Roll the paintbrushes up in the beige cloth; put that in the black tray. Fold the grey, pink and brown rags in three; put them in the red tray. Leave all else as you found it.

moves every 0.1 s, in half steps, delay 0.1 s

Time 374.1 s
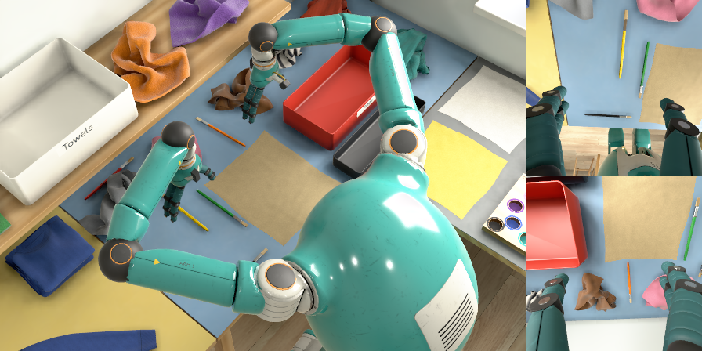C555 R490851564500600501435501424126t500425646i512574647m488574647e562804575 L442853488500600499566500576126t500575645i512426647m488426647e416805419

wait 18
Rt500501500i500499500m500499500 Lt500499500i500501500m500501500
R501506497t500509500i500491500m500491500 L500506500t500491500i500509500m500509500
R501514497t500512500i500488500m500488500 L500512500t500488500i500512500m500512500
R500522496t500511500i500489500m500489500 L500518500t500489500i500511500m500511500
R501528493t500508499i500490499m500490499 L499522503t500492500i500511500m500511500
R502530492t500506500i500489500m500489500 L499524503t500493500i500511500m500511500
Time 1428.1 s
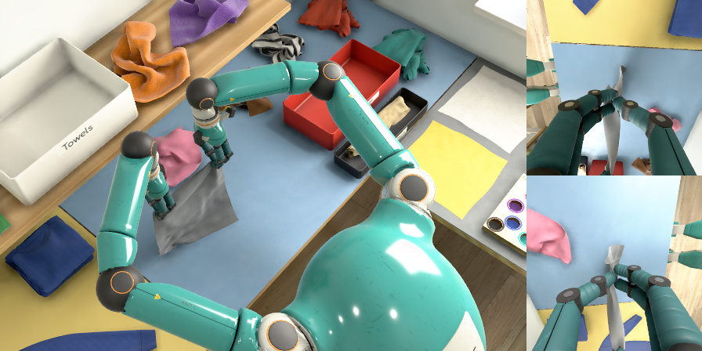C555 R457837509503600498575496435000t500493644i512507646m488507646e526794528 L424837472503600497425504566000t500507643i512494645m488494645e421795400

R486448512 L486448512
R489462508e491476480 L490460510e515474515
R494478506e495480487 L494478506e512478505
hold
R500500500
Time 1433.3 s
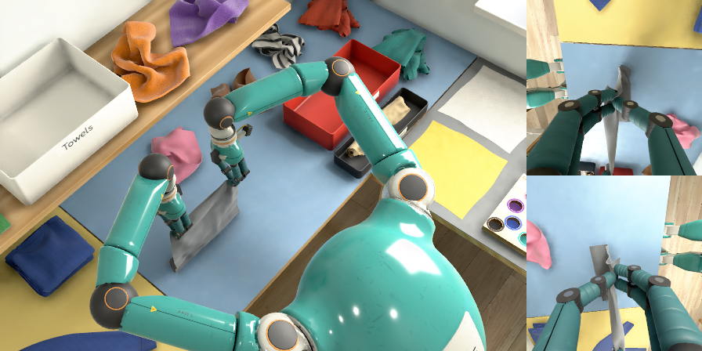C555 R469851499504600496575494434000t500493644i512507646m488507646e533798534 L436851461504600496425506565000t500507643i512494645m488494645e417799390

R526534477 L526534477e496506484
R526532477 L526532477499500498500e496506484
R529532477499500498500 L528532476498500496500e497506486
R529532477 L528534476
R529532477496500497500 L526532477
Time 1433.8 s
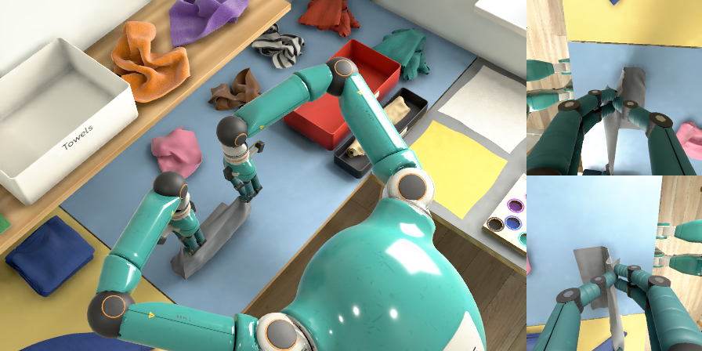C555 R477860492506600495575492435000t500493644i512507646m488507646e535801536 L444860454506600495425508565000t500507643i512494645m488494645e416801386

R526532477e505506504 L526532477499500498500
R526534477499500498500 L527534478
R528532476499500498500 L526534477498500496500
R528534476m500494498 L526534477
R527532478499500498500 L528532476
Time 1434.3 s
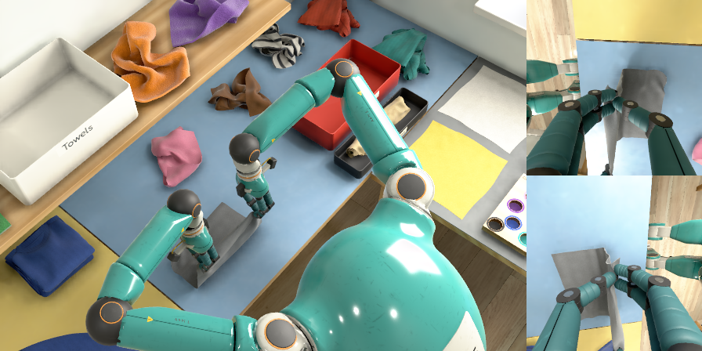C555 R484869486508600494575490435000t500493644i512507646m488507646e536804538 L451869448508599494425510565000t500507643i512494645m488494645e415804384

R526532477498500496500 L528532476497500499500
R526534477 L526532477496500497500
R527534478495500496500 L527534478497500495500
R525536479493500492500 L523538480494500494500
R522538481492500490500 L522538481492500490500
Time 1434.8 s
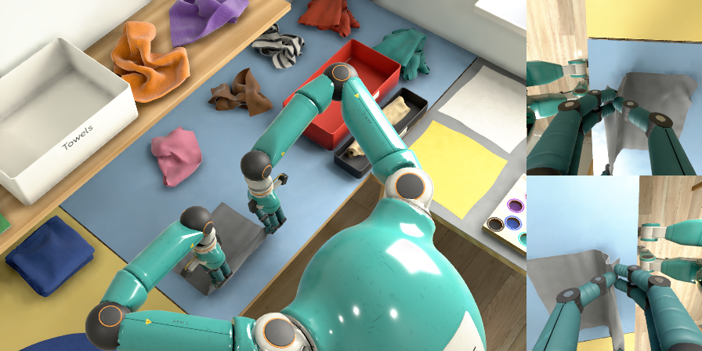C555 R491878480511599491575486435000t500493644i512507646m488507646e535809538 L458878442510599491425514565000t500507643i512494645m488494645e414808384

R520540482490500490500 L520540482491500487500
R518540483489500488500 L518542483488500486500
R517542486489500488500m500494497 L517542486489500488500
R516542487490500490500 L516542487492500490500
R511534492494500494500e495518498 L510534490494500494500
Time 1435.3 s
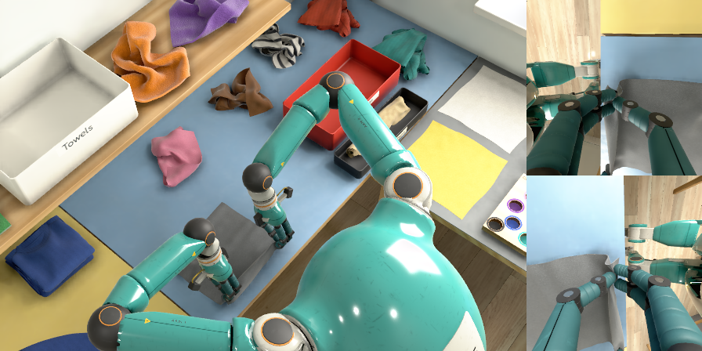C555 R497889475521596482573472437000t500493644i512507646m488507646e533818539 L464889437521596482427528563000t500507643i512494645m488494645e413816386

R506524494498500496500 L506524494
R503512496 L504514498499502498500
hold
hold
hold
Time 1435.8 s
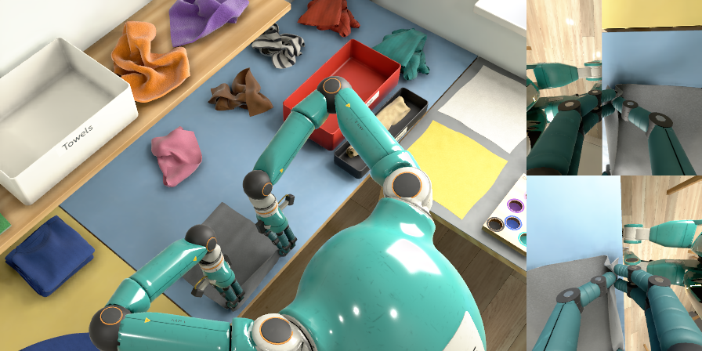C555 R498893474523595480572469438000t500493644i512507646m488507646e533819539 L465894436523595480428531563000t500507643i512494645m488494645e413818387

Rt500506498m500495498 Lt500495498i500504499m500504499
Rt500501499i500499499m500499499 L500498500500498500500t500500499i500499500m500499500
Rt500495501i500504500m500505500 Lt500505501i500495501m500495501
Rt500492502i500506501m500506501 Lt500508502i500493501m500492501
R500500500497500499500t500490502i500508501m500509501 Lt500509502i500492501m500491501
Rt500494501m500506501
Rt500494500i500506500m500506500 Lt500506501i500494501m500495501
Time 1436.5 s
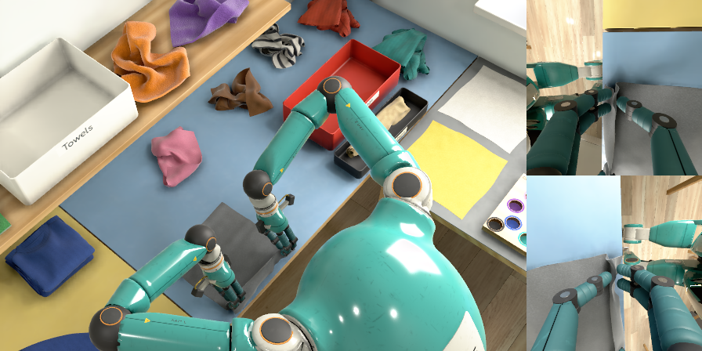C555 R498893474524595479572469438012t500485646i512514646m488514646e533820539 L465894436524595480428531562011t500515645i512487646m488486646e413818387

R502500499t500497500 L501500497m500497500
Ri500502500 Lt500502500
L500500500i500499500
Lm500499500
hold
Rt500498500i500501500m500501500 L500498500t500501500i500499500m500498500
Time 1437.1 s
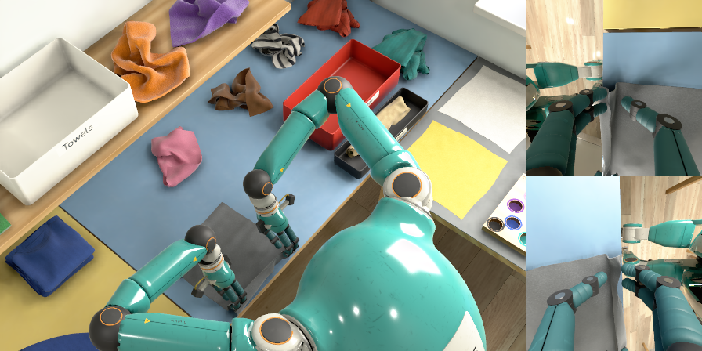C555 R498893474524595479572468438020t500481646i512518646m488518646e533820539 L465894436524595480428531562019t500519645i512482647m488482646e413818387

R498492501501500502500 L501492502e501488502
R496482500504500503500t500497500i500503500m500503500 L500482504501500502500t500503500i500497500m500497500
R492474502505500504500 L498474508502500504500t500503500
R487470505505500504500t500497500i500503500m500503500 L494470510503500505500t500503500i500497500m500497500
R481472511505500504500 L488474516504500507500
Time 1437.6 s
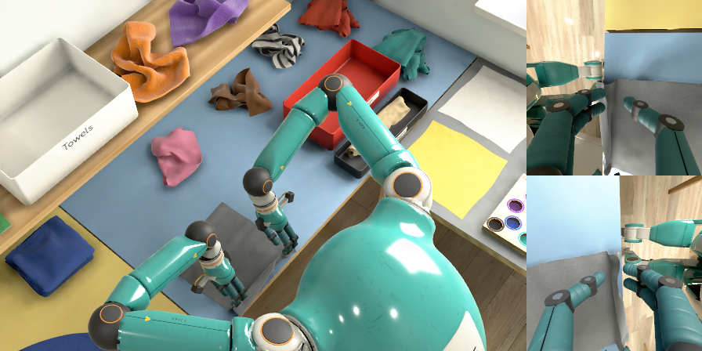C555 R497888474521596482573472437026t500478646i512521646m488521646e533816539 L465889437521596481427528562026t500522646i512479647m488479647e413814387

R477482517506500506500i500502500 L482482521504500507500t500502500i500498500
R473490522507500508500m500501500 L475490525506500506500t500501500
R470494525507500508500 L471494527506500506500t500501500m500499500
R469498526506500506500 L469496526507500508500
R469498526506500506500t500499500i500501500m500501500 L467498527507500508500i500499500
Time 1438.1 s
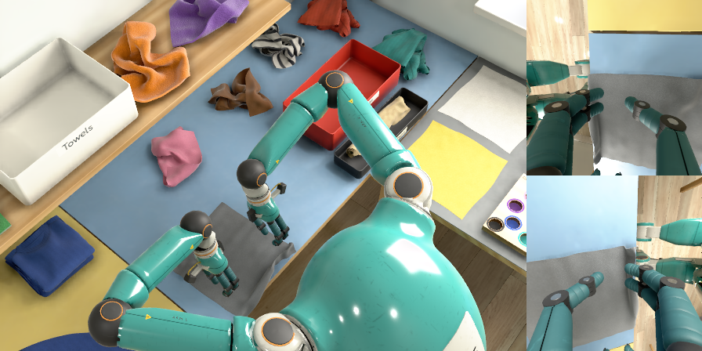C555 R489885480515598487574480436029t500476646i512523646m488523646e533814538 L458886444515598486426520564029t500524646i512477647m488477647e414812388

R469498526507500508500 L467498527507502508500
R469498526507500508500 L469498526507500508500
R470498528507500508500 L470498525507500508500
R470498528507500508500t500499500i500501500m500501500 L470498528507500508500t500501500m500499500
R469498526507500508500 L470496528507500508500e500494509
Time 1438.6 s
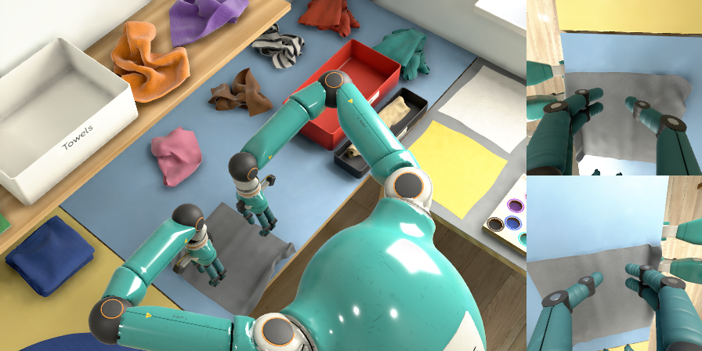C555 R481885488509599493575489435031t500475646i512523646m488523647e532813538 L449885451508599492425512565030t500524646i512477647m488477647e414812389

R469498526507500508500e496492497 L469496526507500508500t500501500i500499500e499490507
R469496526507500508500 L469498526507500508500
R469496526507500508500 L469498526507500508500
R475500521506500506500 L476498522506500506500
R484500516 L484498516
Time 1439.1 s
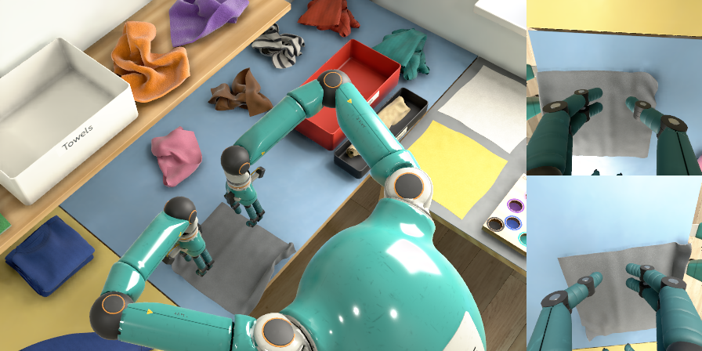C555 R472884495502600498575497434032t500475646i512524646m488524647e531812537 L441885458502600497424503565032t500525646i512476647m488476647e414811391

R490500508502500504500 L490500508503500501500
L496500502
R500500500 L500500500501500502500
hold
hold
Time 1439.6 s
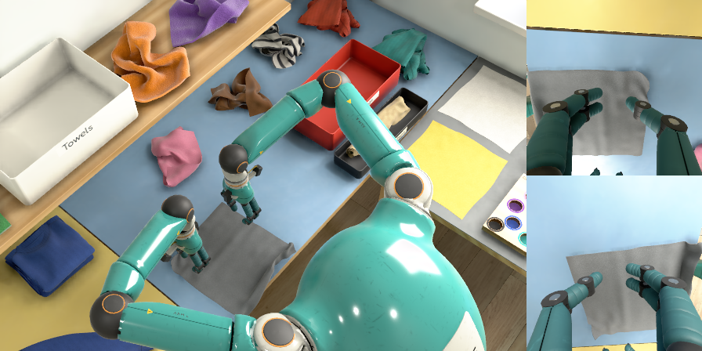C555 R471884496501600499575499434032t500475646i512524646m488524647e531812537 L440885459501600499424501565032t500525646i512476647m488476647e414811391

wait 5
R500504500500498500500 L500504496500498500500
R500512500499496498500 L502510492500496500500
R501520497499494498500 L504518486499494498500
R501524497500494500500 L505522484499494498500
R502526499500494500500 L505526484500494500500
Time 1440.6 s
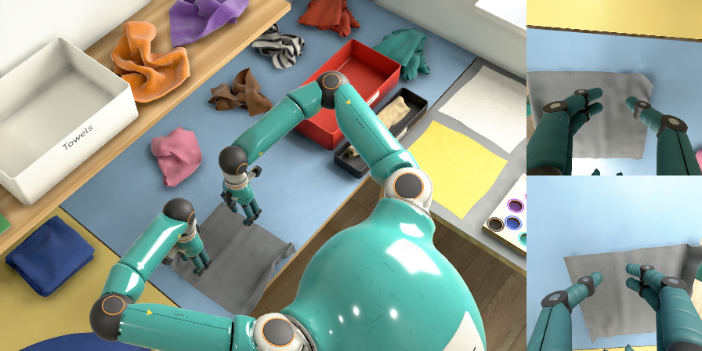C555 R471887496501600499578498437032t500475646i512524646m488524647e530814537 L440887457501600498422502563032t500525646i512476647m488476647e414813390

R500526500500494500500 L506526485500494500500
R500526500 L504528491
R500526500500498500500 L501528497502498499500
R500522500 L501524497
R500514500 L500516500
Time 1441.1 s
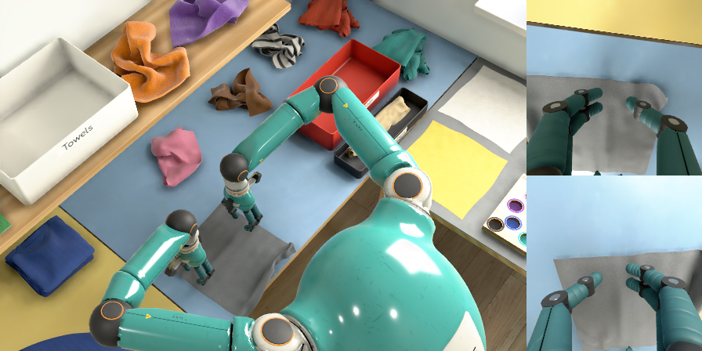C555 R472894496502600499580498440032t500475646i512524646m488524647e530818537 L441895455502600499420502560032t500525646i512476647m488476647e413816389

R500508500 L500508500
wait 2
L500500500
hold
R500500500 L500502500
R500502500 L500504500
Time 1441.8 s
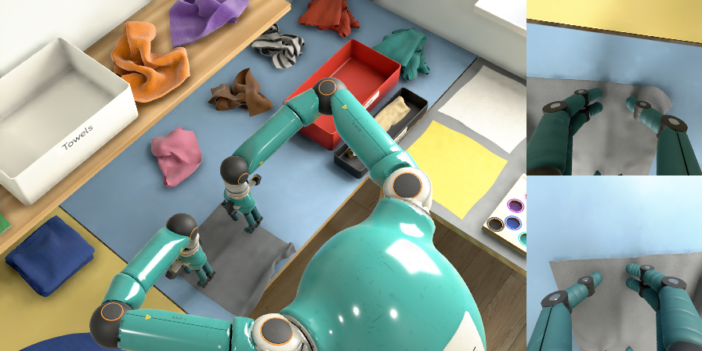C555 R471896495502600499580498440032t500475646i512524646m488524647e530819537 L441896455502600499420502560032t500525646i512476647m488476647e413817389

R499506498 L500506500
R499508498 L500508500
R500508500 L500510500
R500508500 L500508500
R500500500 L500500500
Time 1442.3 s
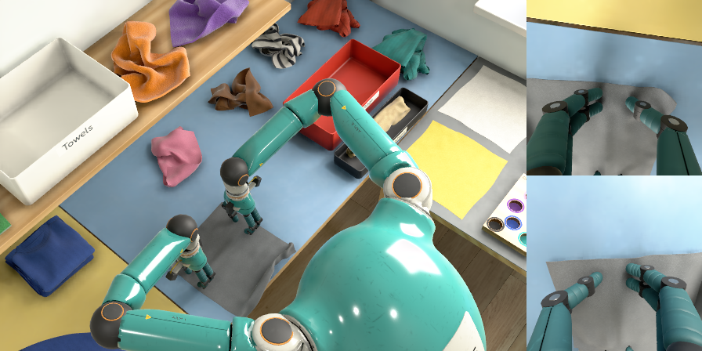C555 R471897495501600499580499440032t500475646i512524646m488524647e529820537 L441898455502600499420502560032t500525645i512476647m488476647e413818389

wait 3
Lt500501500
hold
hold
R500502500 L500502500
R500504500 L500504500
L500506500
R500506500t500499500
hold
hold
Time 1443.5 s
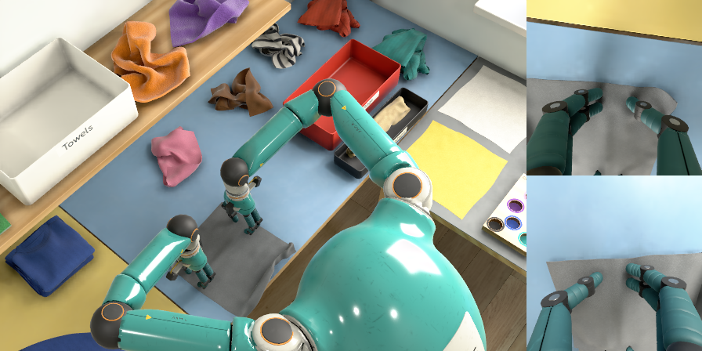C555 R471897495501600499580499440032t500475645i512524646m488524647e529820537 L441898454502600499420502560032t500525645i512476646m488476647e413818389

hold
Rt500501500i500498500m500498500 Lt500498500i500501500m500502500
Rt500505499i500496499m500496499 Lt500494499i500505499m500505499
Rt500509497i500493498m500493498 Lt500490497i500508498m500508498
R502506499t500511497i500492498m500492498 L500506500t500489497i500509498m500508498
R502504499499500498500 Li500507498m500507498
R500504500t500505499i500495499m500495499 L498504501t500495499i500505499m500505499
R499504503499500498500t500504499i500495499m500496499 L498504501t500496500i500504500m500504500
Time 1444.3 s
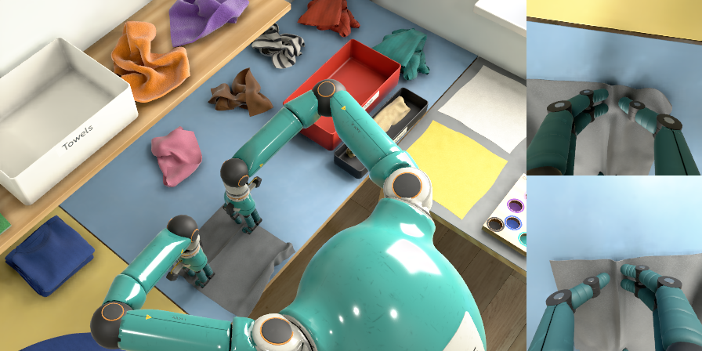C555 R471898495502600499580498440012t500486642i512516644m488515644e529820537 L441898454502600499420502560011t500514642i512485644m488486644e413818389

Rt500503500i500497500m500497500 L498504501499500498500t500498500
R500504500t500503500i500497500m500497500 L498506501t500497500i500503501m500503500
R500506500t500503500i500498500m500497500 Lt500499500
Rt500503500i500497500m500497500
Lt500500501m500501501
R500506500499500498500t500503500i500497500m500497500 Lt500498500i500502500m500502500
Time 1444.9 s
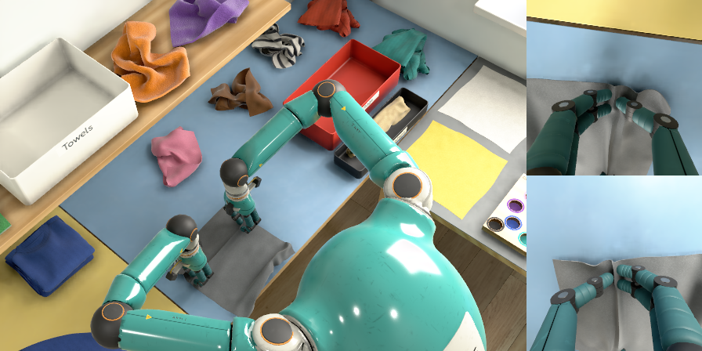C555 R471898495502600499580498440003t500490642i512511644m488511644e529820537 L441898455503600499420503560005t500511643i512489644m488489644e413818389

hold
R500506500t500503499i500497500m500497499 Lt500496499i500504500m500504500
Rt500504499i500497500m500496499 L500504500497500499500t500496499
Lt500495498i500503500m500504499
Ri500497499 L500506500t500495498i500503499m500504499
